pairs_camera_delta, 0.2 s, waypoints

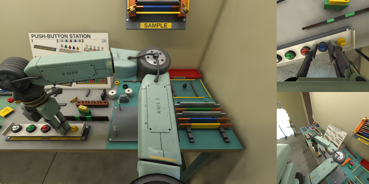R -312 134 479, 0 73 68, 96 19 -20, 35. Base. Camera 483, 0 -73 -69

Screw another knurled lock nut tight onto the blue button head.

position x=+0 y=+0 z=+0 rotation rx=+0.1 ry=-22.5 rz=-21.4 grip=+10 | base forward=+0 left=+0 turn_left=+0.0
